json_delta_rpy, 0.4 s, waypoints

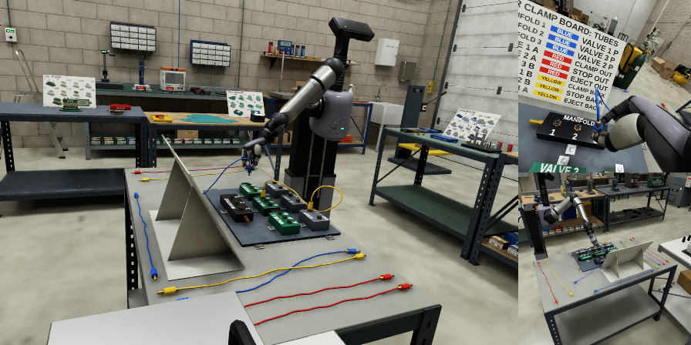R 435 -472 161, 44 -9 -90, -22 -97 -1, 2, tips 13 29 104, 13 50 105, 6 37 53, -8 35 47. Base. Camera 1603 -760 503, -92 26 -29, 24 97 8

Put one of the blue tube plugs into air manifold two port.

{"arm": {"position": {"x": 37.5, "y": -47.4, "z": -40.1}, "rotation": {"roll": -4.2, "pitch": -14.4, "yaw": 6.9}, "grip": 0.00, "thumb": {"thumb_x": 1.2, "thumb_y": 12.9, "thumb_z": -4.6}, "index": {"index_x": 2.0, "index_y": -12.6, "index_z": -4.6}, "middle": {"middle_x": -0.1, "middle_y": 0.0, "middle_z": 0.6}, "ring": {"ring_x": 0.0, "ring_y": -0.4, "ring_z": 0.3}}}
